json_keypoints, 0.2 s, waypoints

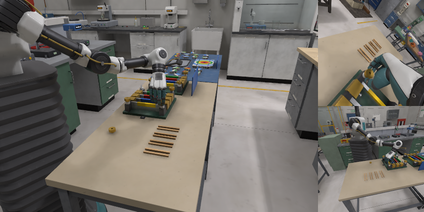R 513 -357 937, 0 0 -100, -71 -70 0, 25, tips 15 24 124, 21 65 125, 4 63 126, -12 58 122, -28 60 109. Base. Camera -176 -1062 1381, 62 66 -43, 72 -69 -1
{"arm": {"points": [513.1, -356.7, 1057.2, 529.5, -340.8, 937.3, 497.4, -372.7, 937.2], "thumb": [15.1, 23.8, 124.4], "index": [21.1, 65.4, 125.4], "middle": [3.6, 62.7, 125.5], "ring": [-12.3, 57.5, 121.7], "little": [-28.0, 59.7, 109.5]}, "base": [0.0, 0.0, 0.000]}

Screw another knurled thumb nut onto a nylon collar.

{"arm": {"points": [515.0, -356.1, 1056.2, 529.6, -333.8, 936.2, 500.6, -378.0, 936.1], "thumb": [15.0, 18.8, 124.4], "index": [21.1, 69.4, 125.4], "middle": [3.6, 67.7, 125.5], "ring": [-12.3, 62.5, 121.7], "little": [-28.0, 64.7, 109.5]}, "base": [0.1, 0.1, 0.000]}
